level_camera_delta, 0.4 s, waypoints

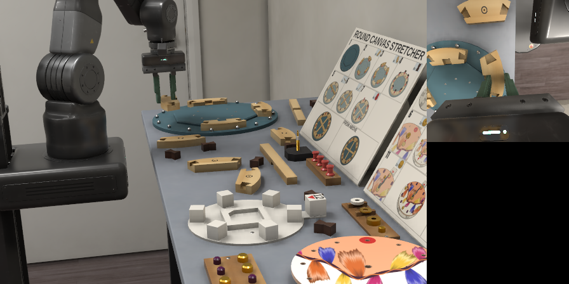R -145 395 1852, 0 100 1, -99 0 -16, 28. Base. Camera 488, -1 27 96, 100 5 0

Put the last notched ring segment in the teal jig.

R486510583500501500472 B500500500
